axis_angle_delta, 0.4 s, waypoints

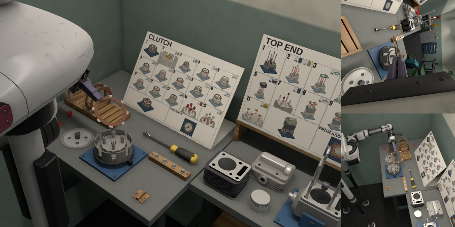R 610 94 967, -7 -87 -49, -15 -48 86, 2. Base. Camera -182 -522 1643, 74 33 -59, 45 -89 6

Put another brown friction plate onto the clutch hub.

position: -4.8 -4.0 -2.8; rotation: -0.89 0.41 -0.20 19.9; gripper: 0.0
base: 0.0 0.0 0.0
